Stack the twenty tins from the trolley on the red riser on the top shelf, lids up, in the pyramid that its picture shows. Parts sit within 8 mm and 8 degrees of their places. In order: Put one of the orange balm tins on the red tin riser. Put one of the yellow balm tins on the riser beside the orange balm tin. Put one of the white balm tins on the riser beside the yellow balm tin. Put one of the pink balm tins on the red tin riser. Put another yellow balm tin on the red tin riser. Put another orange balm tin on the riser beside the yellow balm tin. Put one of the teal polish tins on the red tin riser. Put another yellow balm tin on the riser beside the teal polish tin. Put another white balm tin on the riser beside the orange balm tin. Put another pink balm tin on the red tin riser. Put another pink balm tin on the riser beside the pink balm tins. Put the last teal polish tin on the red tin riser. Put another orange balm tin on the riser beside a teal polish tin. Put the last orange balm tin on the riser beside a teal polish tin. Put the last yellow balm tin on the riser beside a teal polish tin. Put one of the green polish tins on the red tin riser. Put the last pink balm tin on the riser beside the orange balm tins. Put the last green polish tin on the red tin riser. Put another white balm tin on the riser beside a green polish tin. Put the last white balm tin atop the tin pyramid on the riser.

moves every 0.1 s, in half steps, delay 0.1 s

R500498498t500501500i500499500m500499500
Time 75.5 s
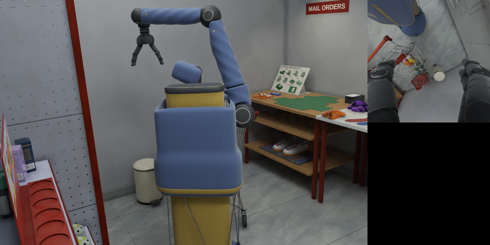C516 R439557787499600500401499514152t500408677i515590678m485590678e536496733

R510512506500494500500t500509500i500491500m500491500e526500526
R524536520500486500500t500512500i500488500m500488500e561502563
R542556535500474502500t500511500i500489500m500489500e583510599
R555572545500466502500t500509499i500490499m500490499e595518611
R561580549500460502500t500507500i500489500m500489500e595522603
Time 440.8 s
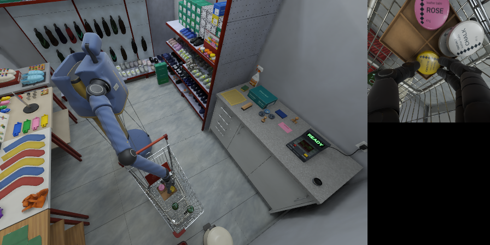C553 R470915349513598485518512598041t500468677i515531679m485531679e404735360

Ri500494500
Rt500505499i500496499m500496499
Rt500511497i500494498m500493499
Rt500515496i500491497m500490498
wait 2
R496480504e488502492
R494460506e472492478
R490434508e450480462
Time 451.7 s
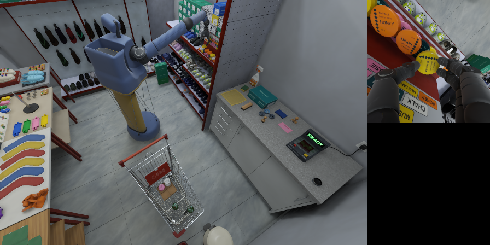C553 R575736772501600503408500539041t500467677i515530678m485531678e510642678

hold
hold
R498506496
R498514494
R498520494
R496520496
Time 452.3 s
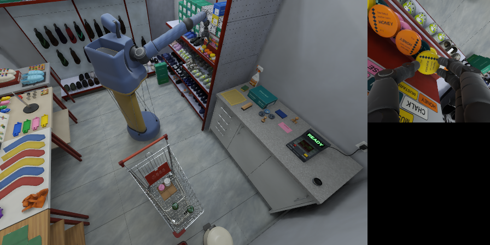C553 R576739771501600503408500539041t500467677i515530678m485531678e511644677

R496516498
R496510498
R496504498
hold
hold
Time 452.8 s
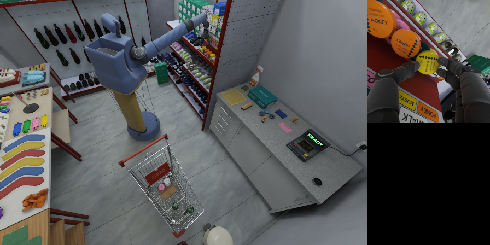C553 R575743771501600503408500539041t500467677i515530678m485531678e512645676

Rt500512497i500492498m500491498
R496494498t500505498i500498499m500498499
Rt500496500i500505500m500505500
R496494498t500493500i500507500m500507500
R496494498t500491500i500508500m500507500
R496494498t500495500i500505500m500504500
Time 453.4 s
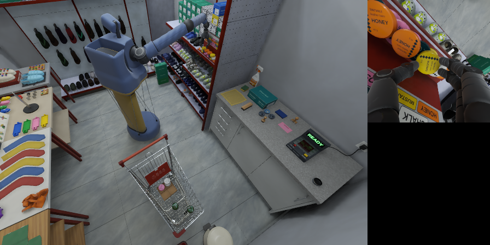C553 R576742771501600503408500539049t500463677i515535678m485535678e512645676

R496494498i500502500
hold
hold
hold
R496480496
R492460496
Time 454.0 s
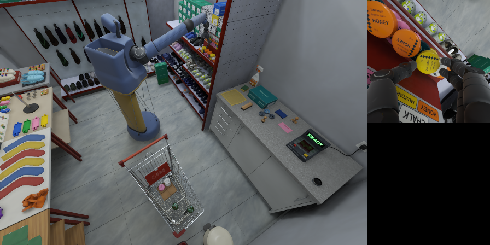C553 R576742771501600503408500539056t500460677i515538678m485538678e512645677

R482440490
R466434480
R438442464e508462444
R414460448502500500500e523462410
R404486433504500500500e537482386
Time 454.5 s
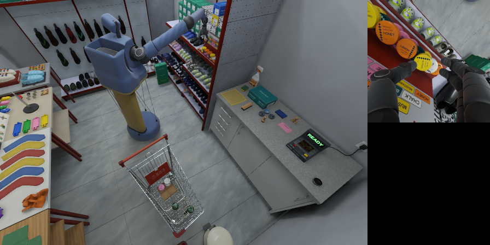C553 R564727765503600504408501539056t500460677i515538678m485538678e513634662

R406510423506500500500e543504380
R412530421506500500500e541522388
R416540420506500500500e539534394
R418546418506500502500e537544396
R418550414506500502500e533548396
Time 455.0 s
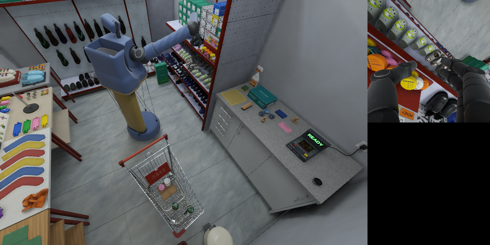C553 R543733747506599509408502539056t500460677i515538678m485538678e521636635

R422552414506500500500e527550406
R426554416504500500500e524552414
R432554420504500502500e520554420
R440550428504500502500
R448542440
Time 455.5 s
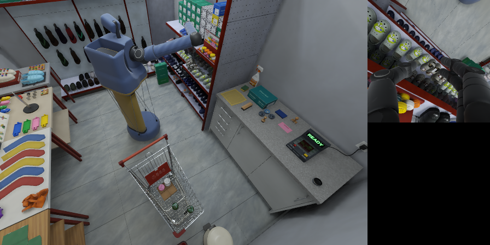C553 R524747726507599515408501539056t500460677i515538678m485538678e527648609

R458534452502500500500
R476516474
R490504490
hold
hold
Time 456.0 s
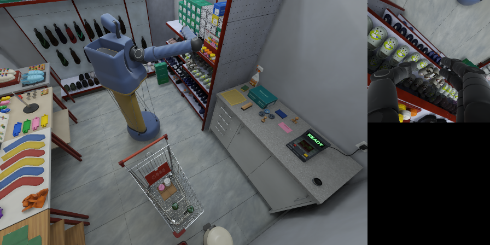C553 R517754718507598516408500539056t500460677i515538678m485538678e529656599

hold
hold
R498496498
R498494498
hold
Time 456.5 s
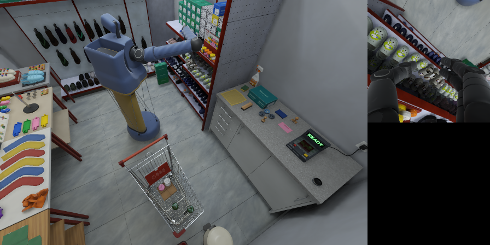C553 R517754717507598516408500539056t500460677i515538678m485538678e529656599

hold
hold
B499499498
B495496492
B489490483
B482485473
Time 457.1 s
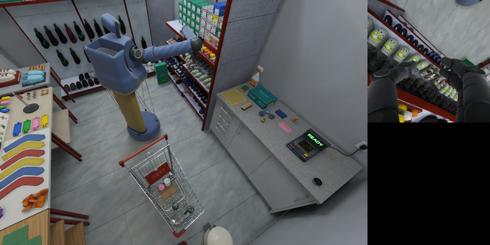C553 R519754713508598516409501541056t500460677i515538678m485538678e528656591

B476480464
B471476454
B466472446
B460468439
B456465433
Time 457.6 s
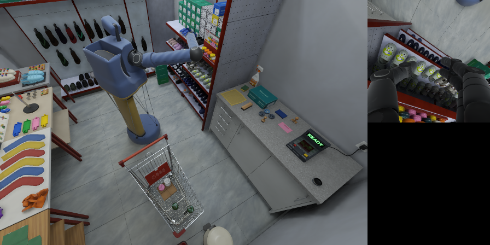C553 R532753669510598515415500553056t500460677i515538678m485538678e525656550

B452463427
B450461424
B447459420
B446459418
B445458417
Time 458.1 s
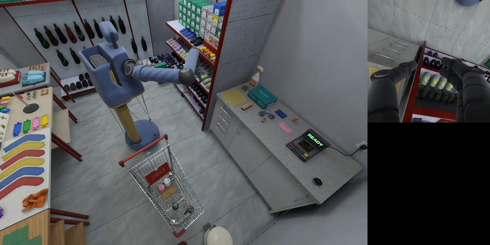C553 R539753572513598511435500576056t500460677i515538678m485538678e492656453

B446458418
B447459419
B449461422
B451462426
B454464431
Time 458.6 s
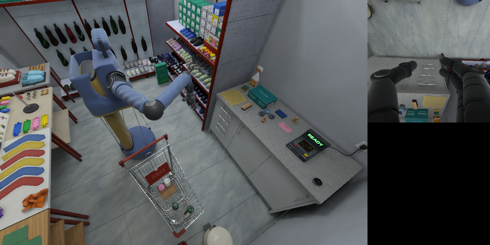C553 R517753479516598507460500592056t500460677i515538678m485538678e437656380

B458467437
B463471443
B468475451
B473478459
B480483469
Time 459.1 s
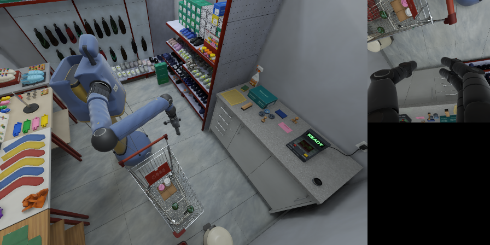C553 R487753423517598504479500598056t500460677i515538678m485538678e397655346

B486488477
B492494487
hold
hold
hold
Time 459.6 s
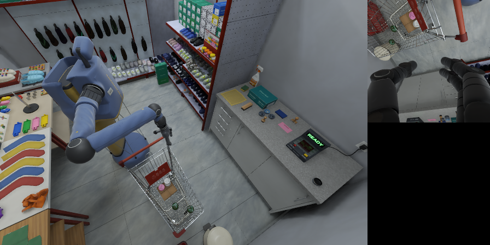C553 R474753404518598502486500599056t500460677i515538678m485538678e378655334

hold
hold
R498514474t500493500i500507500m500508500
R504532450t500488500i500512500m500512500
R508550426498500498500
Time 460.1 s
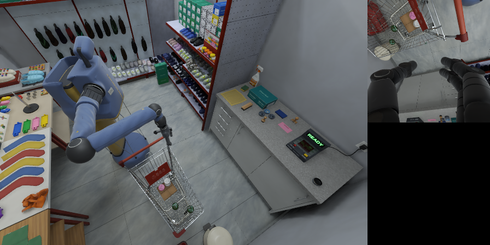C553 R474754402518598502486500599058t500459677i515539678m485539678e377657333

R509558412t500494500e464550472
R507566402496500498500e462554472
R509568400496500496500e462554474
R507572398496500496500e462552476
R509572398496500496500e466546480
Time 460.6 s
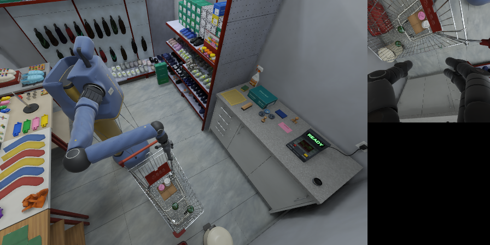C553 R476771379518598501486502599078t500449677i515550678m485549678e368670326

R509576396494502496500e472544484
R511576398494502494500e478540488
R511576402e482534490
R509580402496500496500e490526494
R509584404494500496500
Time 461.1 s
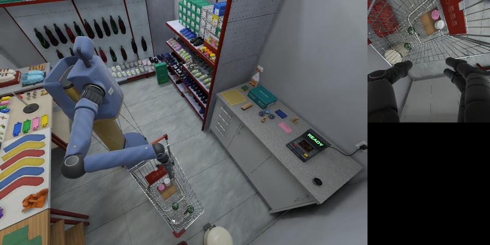C553 R479792351521598498486505599078t500449677i515550678m485550678e361680323

R511582408494500494500
R509586412494500494500
R510592416494500494500e528514508
R510598424e538512512
R510600434496500494500e548518516
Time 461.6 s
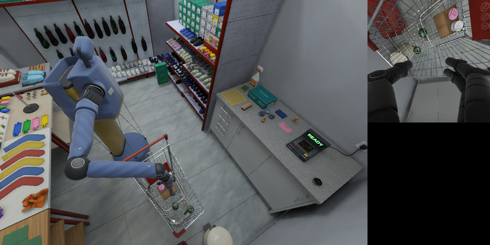C553 R481817326523597495486509599079t500449677i515550678m485550678e364685323

R506610446496500494500e556524520
R508612458494500494500e568532526
R504610472e568540528
R500608482496500496500
R496610488
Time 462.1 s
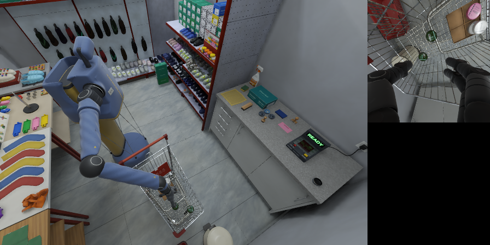C553 R483850311525597491487512598079t500449677i515550678m485550678e381693329

R494612494498498496500e560566534
R490612498498498496500e560568538
R488616502498500496500e556582540
R488614504e550590542
R490608502e546596544
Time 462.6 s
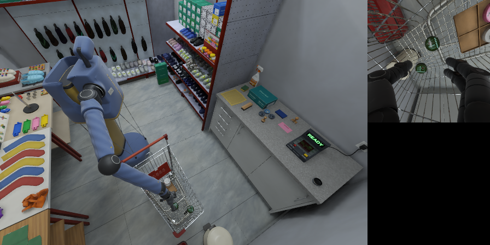C553 R481877309526596490487514598079t500449677i515550678m485550678e393707336

R494594502
R496576502
R498552502e508574524
R500524502
R498506504
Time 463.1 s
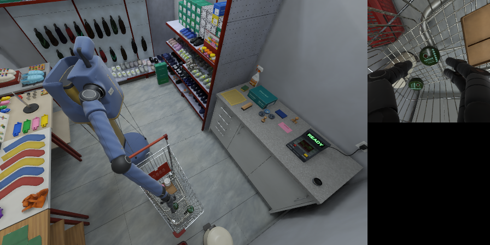C553 R480902307526596489487514598079t500449677i515550678m485550678e399727344

R500496504
hold
hold
hold
R498494498
hold
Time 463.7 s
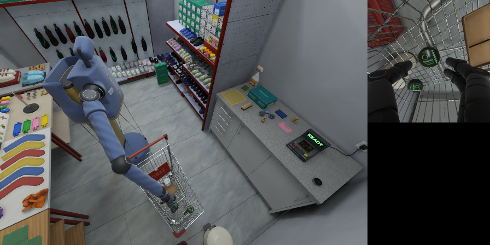C553 R480902308527596489487515598079t500449677i515550678m485550678e399728344

R498494498
hold
hold
hold
R502510502e504534514
R506524504e500554518
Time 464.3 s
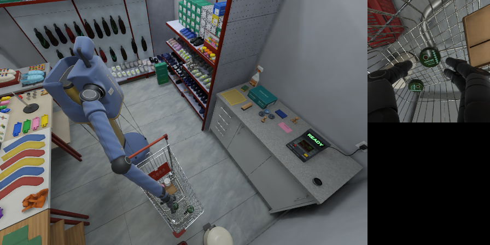C553 R480903307527596489487515598079t500449677i515550678m485550678e399729344

R504534502500498498500e498564520
R502532498e498562520
R500526496e502554522
R500518498e504548520
R500508502e502536516
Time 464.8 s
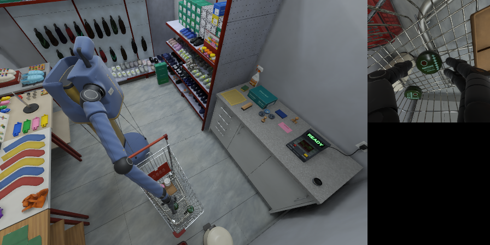C553 R482912306527596490486514598079t500449677i515550678m485550678e398740348

Re502524512
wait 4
Rt500505500i500495500m500495500
hold
Rt500505500i500495500m500495500
Rt500505500i500495500m500495500
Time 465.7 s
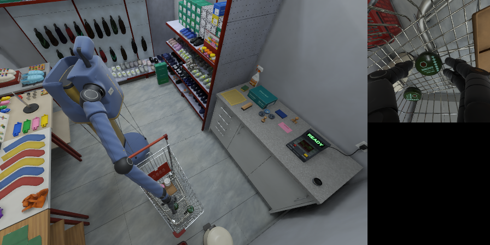C553 R482912306528596490486515598072t500452677i515547678m485547678e398741348

Rt500505500i500495500m500495500
Rt500505500i500495500m500495500
Rt500505500i500495500m500495500
Rt500501500i500499500m500499500
Rt500505499i500496499m500497499
Rt500510498i500493499m500493499
Rt500513497i500490498m500491498
hold
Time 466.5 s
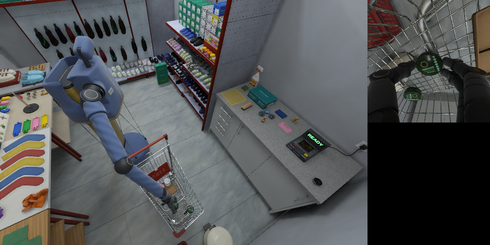C553 R482912306528596490486515598060t500458677i515541678m485541678e398741348

R498486502t500513497i500490498m500490498
R496468504m500490499e486494486
R492444506t500512498e474472470
R490420508
R496398510500500500500
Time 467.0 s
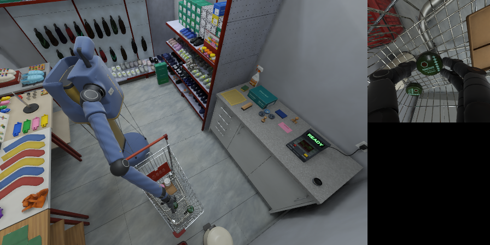C553 R481905307528595489486515598059t500459676i515541678m485540678e394736343

R502382510
R508372508
R512370506502500502500
R512368506e470436474
R510364508502500504500
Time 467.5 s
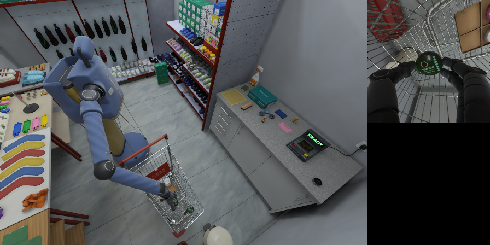C553 R483870310528595490486515598059t500459676i515540678m485540678e379711330

R506366512502500504500
R502366518504500504500
R498370528
R496372536504500504500e468466486
R492374548504500504500e470468488
